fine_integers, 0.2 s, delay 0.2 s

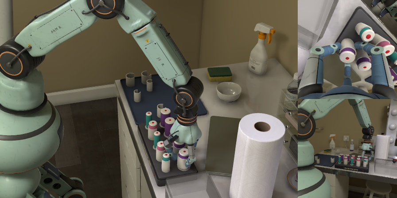R 435 -265 75, -1 0 -100, -12 99 0, 39, tips 0 -27 147, 25 15 146, -24 14 147. Base. Camera 88 -1325 1101, 17 79 -58, 98 -22 0
43469,-26521,7498,1884,-31307,37,3943,0,-2652,14671,2498,1454,14624,-2382,1418,14679,0,0,0

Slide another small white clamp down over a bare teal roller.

43412,-25822,12378,1886,-31300,32,4936,0,-3050,14679,2719,1572,14632,-2660,1514,14691,-7,-3,1
